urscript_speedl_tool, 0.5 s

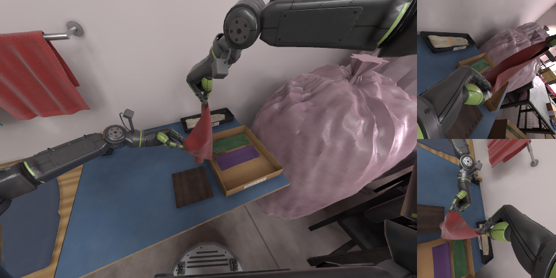R -12 233 395, 12 97 22, -94 4 35, 0, tips 11 49 123, 22 45 124, 6 45 62, -10 43 56, -22 42 51. L -99 402 352, 88 31 -37, -30 -23 -92, 0, tips 15 -42 124, 23 -52 126, 6 -51 125, -10 -43 56, -22 -42 51. Base. Head -3 46. Camera 1424, 0 72 69, 100 0 0

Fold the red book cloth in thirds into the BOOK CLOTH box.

speedl(in_tool([-0.011, -0.012, 0.024, 0.24, 0.22, 0.60]), a=5) # right
rq_move(255) # right
set_thumb([0.000, 0.000, 0.000]) # right
set_index([0.000, 0.000, 0.000]) # right
set_middle([0.000, 0.000, 0.000]) # right
set_ring([0.000, 0.000, 0.000]) # right
set_little([0.000, 0.000, 0.000]) # right
speedl(in_tool([0.035, 0.015, -0.059, -0.16, -0.47, 0.19]), a=5) # left
rq_move(255) # left
set_thumb([0.000, 0.000, 0.000]) # left
set_index([0.000, 0.000, 0.000]) # left
set_middle([0.000, 0.000, 0.000]) # left
set_ring([0.000, 0.000, 0.000]) # left
set_little([0.000, 0.000, 0.000]) # left
set_base([0.000, 0.000, 0.000])
set_head([0.00, 0.00])
